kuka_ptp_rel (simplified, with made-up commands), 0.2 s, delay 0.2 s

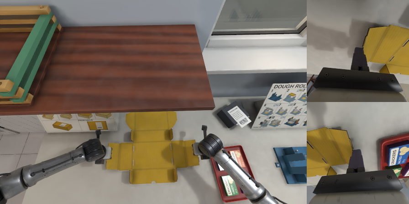R joints 1 34 -34 110 28 -90 36, 334 -243 55, 0 -1 -100, 4 -100 1, 0. L joints 24 52 -72 113 40 -74 65, 312 252 55, 0 2 -100, 4 -100 -2, 0. Torso joints 517. Base. Head 0 63. Camera 223 0 846, 45 0 -89, 0 -100 0

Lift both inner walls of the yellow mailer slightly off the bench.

R: PTP_REL {A1 0.03, A2 -0.06, A3 -0.04, A4 0.03, A5 -0.04, A6 -0.06, A7 0.05}
L: PTP_REL {A1 0.05, A2 -0.05, A3 0.03, A4 0.06, A5 0.03, A6 -0.13, A7 0.03}
